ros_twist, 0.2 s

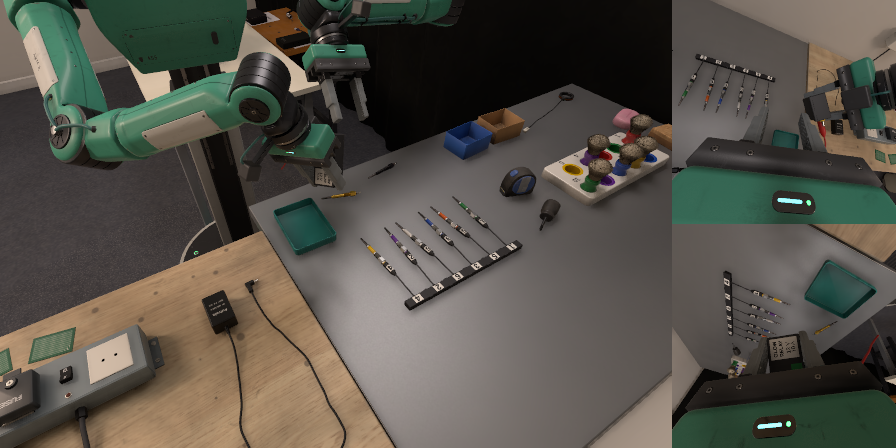R 616 194 201, -5 42 -91, -74 -63 -25, 43. L 530 268 269, 76 0 -66, 18 -96 21, 45. Camera 1120 52 630, -66 21 -72, 32 95 -2

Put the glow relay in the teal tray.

right_twist: {linear: {x: -0.040, y: -0.030, z: -0.030}, angular: {x: -0.35, y: -0.50, z: 0.36}}
right_gripper: {position: 0.034}
left_twist: {linear: {x: 0.001, y: 0.182, z: -0.054}, angular: {x: 0.31, y: -0.03, z: -0.57}}
left_gripper: {position: 0.052}
